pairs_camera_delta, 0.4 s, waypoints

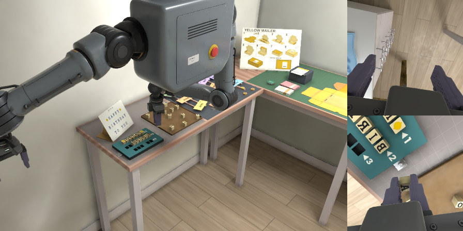R -83 33 1662, 0 85 53, -35 -49 80, 18. L -586 200 1178, 0 85 53, 71 -37 60, 94. Base. Camera 977, 0 -85 -53

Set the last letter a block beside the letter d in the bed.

R: position x=-93 y=+49 z=-80 rotation rx=-0.2 ry=-14.5 rz=-9.0 grip=-18 | L: position x=+0 y=+0 z=+0 | base forward=+0 left=+0 turn_left=+0.0
